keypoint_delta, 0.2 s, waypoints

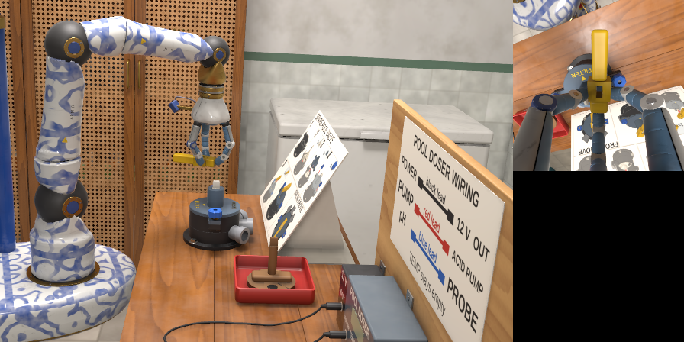R -89 475 1600, -1 100 1, 71 0 71, 32, tips 0 -23 146, 22 13 146, -21 12 146. Camera 1507, 2 30 95, 100 -6 0

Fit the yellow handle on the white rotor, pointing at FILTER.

R531501475518500503484500493t500506498i492494497m508495497
